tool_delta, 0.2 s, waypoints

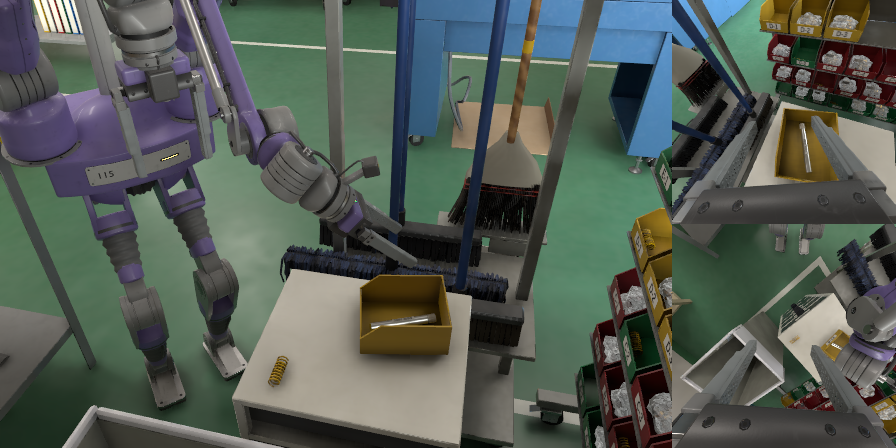R -229 375 654, 0 100 0, 86 0 51, 80. L 95 591 728, 72 68 13, 17 1 -98, 80. Camera 751, -1 60 80, 100 2 0

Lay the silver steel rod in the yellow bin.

R500500500 L506490495500500500500
